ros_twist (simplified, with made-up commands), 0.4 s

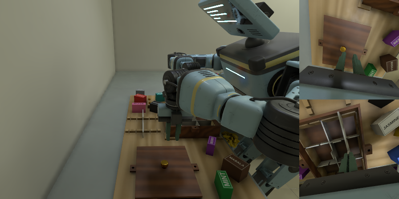R 321 -113 102, 0 -3 -100, 0 -100 3, 3. L 451 218 142, 0 -1 -100, -100 0 0, 21. Base. Camera 558 754 511, -4 -92 -39, -100 4 2

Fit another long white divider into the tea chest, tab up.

right_twist: {linear: {x: 0.000, y: -0.005, z: -0.034}, angular: {x: 0.05, y: 0.00, z: 0.00}}
right_gripper: {position: 0.004}
left_twist: {linear: {x: 0.000, y: 0.000, z: 0.000}, angular: {x: 0.00, y: 0.00, z: 0.00}}
left_gripper: {position: 0.021}
cmd_vel: {linear: {x: 0.000, y: 0.000}, angular: {z: 0.000}}
